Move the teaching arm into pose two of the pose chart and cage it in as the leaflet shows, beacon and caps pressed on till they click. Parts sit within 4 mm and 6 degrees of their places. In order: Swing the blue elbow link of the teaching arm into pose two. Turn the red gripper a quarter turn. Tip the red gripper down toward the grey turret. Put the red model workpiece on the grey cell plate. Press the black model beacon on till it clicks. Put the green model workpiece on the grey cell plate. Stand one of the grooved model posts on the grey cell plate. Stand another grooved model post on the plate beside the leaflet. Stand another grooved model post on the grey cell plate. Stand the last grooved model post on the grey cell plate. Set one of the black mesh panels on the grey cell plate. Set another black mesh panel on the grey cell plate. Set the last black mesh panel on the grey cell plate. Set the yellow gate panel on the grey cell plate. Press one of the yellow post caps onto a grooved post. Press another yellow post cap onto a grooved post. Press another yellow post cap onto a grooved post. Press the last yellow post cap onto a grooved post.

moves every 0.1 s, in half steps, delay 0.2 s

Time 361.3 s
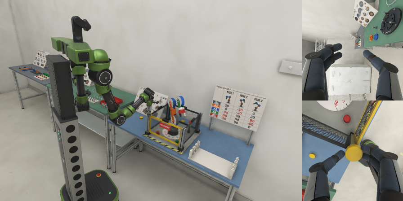C524 R509700628504600497490498401039t500472645i512528646m488528646e447676557 L309662725457507590503600493050t500534646i512467646m488468646e365679606

R498496496t500496500i500503500m500503500
R498484499t500491500i500508500m500508500
R497466498t500490501i500508501
R497444500i500507501m500507501
R496428499t500498501i500502501m500502501
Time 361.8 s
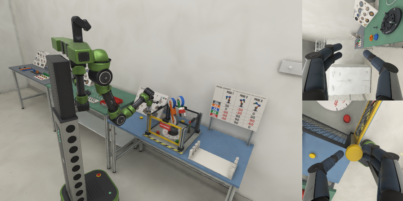C524 R509699628504600497490498401049t500467645i512533646m488533646e448675557 L309662724457507590503600493050t500534646i512467646m488468646e365679606

R496428499
R496440499t500501500i500499500
R497460500
hold
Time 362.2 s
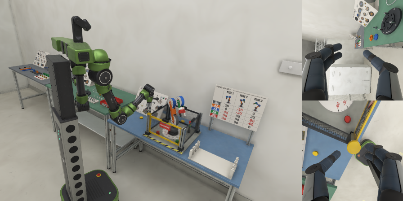C524 R509688628505600497490498401057t500463646i512537647m488537647e450674560 L309662725457507590503600493050t500534646i512467646m488468646e365679606

hold
hold
hold
hold
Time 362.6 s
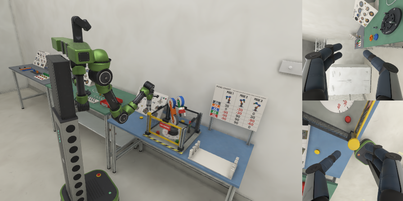C524 R509685629504600497490498401056t500463646i512536647m488536647e451673561 L309662725457507590503600493050t500534646i512467646m488468646e365679606

B501499503
B505494513
B511488526
B517482540
B522477551
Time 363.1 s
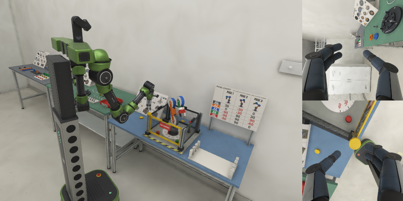C524 R508684632505600497493498400056t500463646i512536647m488536647e455673564 L306662722455508589503600493050t500534646i512467646m488468646e367679605

R506502497 B527472560
B530470567
B531469572
B532468574
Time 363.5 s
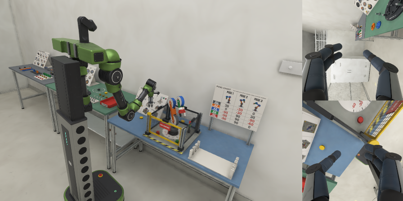C524 R511685651505600498509498400056t500463646i512536647m488536647e470673577 L297662707441507580504600494050t500534646i512467646m488468646e376679601

B531468572
B529471567
B526474560
B522477552
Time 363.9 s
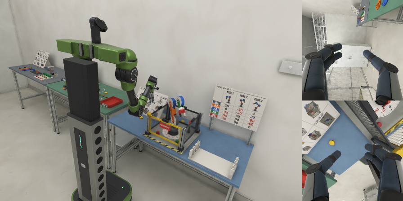C524 R509685678505600499531497405056t500463646i512536647m488536647e485673595 L288662685425507565505600495050t500534646i512467646m488468646e388679599

B517482540
B511488527
B505494513
hold
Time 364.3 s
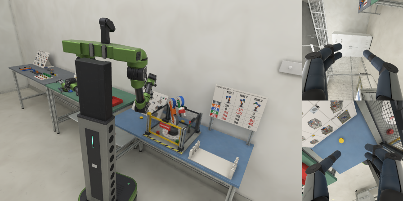C524 R505685695505600500544498410056t500463646i512536647m488536647e492673608 L285662670416507554506600496050t500534646i512467646m488468646e395679599

hold
hold
hold
hold
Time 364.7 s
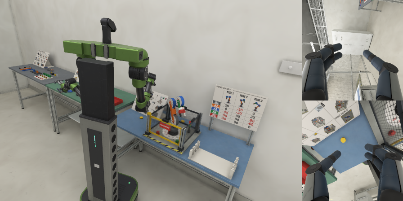C524 R503684695505600500545498411056t500463646i512536647m488536647e492673608 L283662668415507553506600496050t500534646i512467646m488468646e395679599

hold
hold
hold
hold
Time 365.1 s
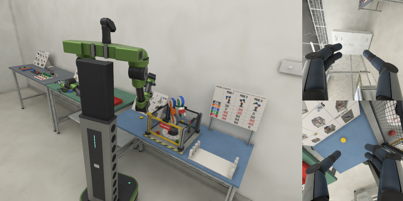C524 R504685696505600500545498411056t500463646i512536647m488536647e492673608 L284662669415507553506600496050t500534646i512467646m488468646e395679599

hold
hold
R495524504498494501500
R487552511499486503500
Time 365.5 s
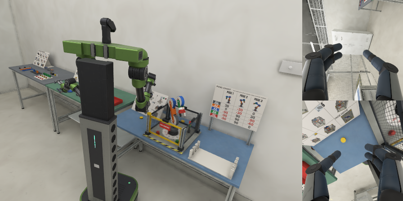C524 R504685696505600500545498411056t500463646i512536647m488536647e492673608 L284662668415507553506600496050t500534646i512467646m488468646e395679599

R478588516497478503500
R472612522497472505500
R467630526497468505500
R465636527499466504500
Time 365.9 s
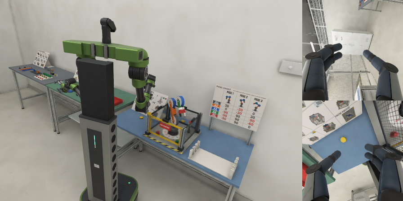C524 R502694698504600499552497415056t500463646i512536647m488536647e491674607 L284662668415507553506600496050t500534646i512467646m488468646e395679599

R463638527499466504500
R462638525501466504500
R462638524504468505500
R463634521504468505500
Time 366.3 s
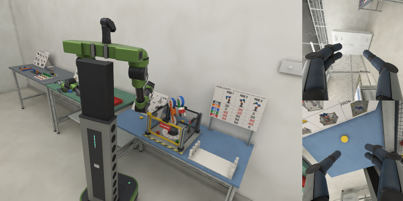C524 R496715703502600498567497426056t500463646i512536647m488536647e490674608 L284662668415507553506600496050t500534646i512467646m488468646e395679599

R468616519503472503500
R475592515503478503500
R484560508
hold
